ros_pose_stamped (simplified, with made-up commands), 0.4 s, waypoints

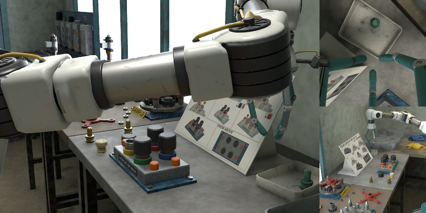R 668 -218 134, 1 0 -100, -99 -14 -1, 29, tips 0 -21 200, 18 11 199, -18 11 200. Camera -18 -870 433, 48 84 -25, 87 -50 0
pose: {position: {x: 0.6683, y: -0.2179, z: 0.1340}, orientation: {x: -0.756, y: 0.655, z: -0.004, w: 0.001}}
gripper: {position: 0.0290}
thumb: {thumb_x: 0.0000, thumb_y: -0.0206, thumb_z: 0.1996}
index: {index_x: 0.0182, index_y: 0.0106, index_z: 0.1995}
middle: {middle_x: -0.0182, middle_y: 0.0106, middle_z: 0.1998}

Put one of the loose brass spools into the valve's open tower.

pose: {position: {x: 0.5813, y: -0.0736, z: 0.1337}, orientation: {x: -0.833, y: 0.553, z: 0.000, w: 0.000}}
gripper: {position: 0.0286}
thumb: {thumb_x: 0.0000, thumb_y: -0.0197, thumb_z: 0.1988}
index: {index_x: 0.0175, index_y: 0.0106, index_z: 0.1994}
middle: {middle_x: -0.0180, middle_y: 0.0106, middle_z: 0.1993}
